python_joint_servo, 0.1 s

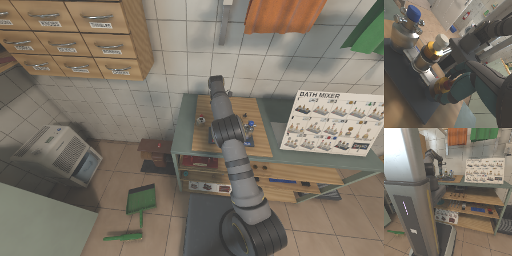R joints -25 56 -29 52 16 113 168, 488 70 853, 0 -1 -100, -97 -23 0, 47, tips 13 9 105, 17 69 105, 3 69 105. Torso joints 438. Base. Camera 16 166 1405, 63 6 -77, 9 -100 0
arm.servo_j([-0.435, 0.979, -0.503, 0.901, 0.283, 1.975, 2.934])
arm.gripper.move(0.047)
arm.move_thumb(0.013, 0.009, 0.105)
arm.move_index(0.017, 0.069, 0.105)
arm.move_middle(0.003, 0.069, 0.105)
torso.move(0.438)
base.move(0.000, 0.000, 0.000)

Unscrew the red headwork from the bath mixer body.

arm.servo_j([-0.424, 0.984, -0.498, 0.892, 0.299, 1.982, 2.945])
